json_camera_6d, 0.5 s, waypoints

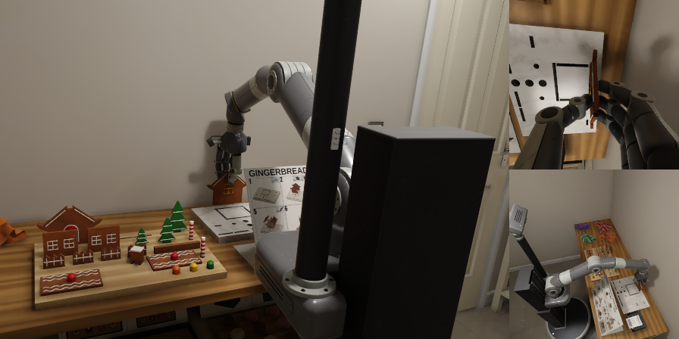R -91 27 1580, -13 93 36, -45 -37 81, 2, tips 0 -13 176, 30 12 178, 0 12 178, -30 12 177. Base. Camera 594, 7 -96 -26
{"arm": {"position": [-0.091, 0.027, 1.580], "rotation": [-0.882, 0.061, -0.467, -0.454, -0.374, 0.809], "gripper": 0.002, "thumb": [0.000, -0.013, 0.176], "index": [0.030, 0.012, 0.178], "middle": [0.000, 0.012, 0.178], "ring": [-0.030, 0.012, 0.177]}, "base": [0.000, 0.000, 0.000]}

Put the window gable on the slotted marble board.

{"arm": {"position": [-0.085, 0.036, 1.587], "rotation": [-0.886, 0.051, -0.461, -0.445, -0.375, 0.813], "gripper": 0.000, "thumb": [0.000, -0.002, 0.171], "index": [0.030, 0.007, 0.176], "middle": [0.000, 0.007, 0.176], "ring": [-0.030, 0.006, 0.175]}, "base": [0.000, 0.000, 0.000]}
